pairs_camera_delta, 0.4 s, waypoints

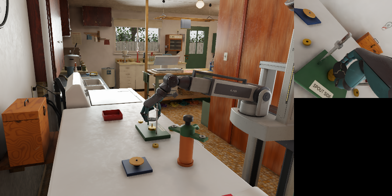R 22 110 1136, -4 95 32, -93 8 -36, 49, tips 15 14 122, 24 77 123, 6 77 123, -8 29 68, -16 30 59. Base. Camera 1414, 2 -97 -25

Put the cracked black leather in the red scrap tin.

position x=-72 y=-20 z=+4 rotation rx=-0.2 ry=+10.4 rz=+2.7 grip=-14 thumb thumb_x=+1 thumb_y=+16 thumb_z=-3 index index_x=-1 index_y=-9 index_z=-1 middle middle_x=+0 middle_y=-8 middle_z=-2 ring ring_x=+0 ring_y=+0 ring_z=-4 little little_x=+0 little_y=+0 little_z=-2 | base forward=+0 left=+0 turn_left=+0.0
